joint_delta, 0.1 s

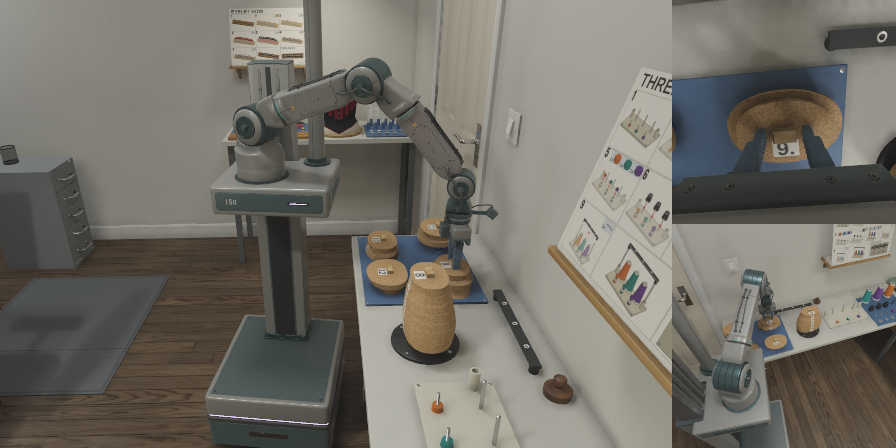R joints -68 63 8 79 -11 39 -17, 233 576 70, 0 0 -100, 99 13 0, 44. Torso joints 600. Base. Camera 1455 407 740, -90 -12 -42, -12 99 -2

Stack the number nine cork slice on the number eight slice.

R501501500499500500499500 B500500500
